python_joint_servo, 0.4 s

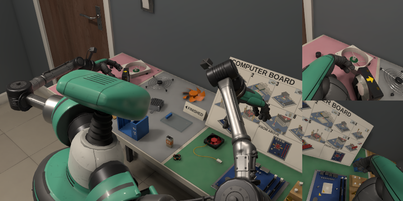R joints 141 42 -86 106 -89 94 -117, 501 -103 279, -1 0 -100, 100 0 -1, 96, tips 15 -12 123, 21 106 124, 4 106 125, -13 107 122, -28 104 102. L joints 105 131 -96 98 123 -30 24, 364 671 70, 68 -39 -63, -51 -86 -2, 79, tips 15 1 124, 24 -93 125, 6 -94 125, -10 -40 65, -21 -39 59. Torso joints 149. Base. Camera -46 -697 901, 32 75 -58, 91 -41 -3
right.servo_j([2.460, 0.741, -1.506, 1.843, -1.558, 1.632, -2.042])
right.gripper.move(0.096)
right.move_thumb(0.015, -0.012, 0.123)
right.move_index(0.021, 0.106, 0.124)
right.move_middle(0.004, 0.106, 0.125)
right.move_ring(-0.013, 0.107, 0.122)
right.move_little(-0.028, 0.104, 0.102)
left.servo_j([1.837, 2.288, -1.670, 1.717, 2.144, -0.525, 0.413])
left.gripper.move(0.079)
left.move_thumb(0.015, 0.001, 0.124)
left.move_index(0.024, -0.093, 0.125)
left.move_middle(0.006, -0.094, 0.125)
left.move_ring(-0.010, -0.040, 0.065)
left.move_little(-0.021, -0.039, 0.059)
torso.move(0.149)
base.move(0.000, 0.000, 0.000)

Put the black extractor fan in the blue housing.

right.servo_j([2.460, 0.742, -1.506, 1.844, -1.558, 1.632, -2.042])
left.servo_j([1.968, 2.170, -1.576, 1.511, 2.190, -0.880, -0.011])
left.gripper.move(0.043)
left.move_thumb(0.015, -0.019, 0.124)
left.move_index(0.024, -0.074, 0.125)
left.move_middle(0.006, -0.074, 0.125)
left.move_ring(-0.010, -0.040, 0.066)
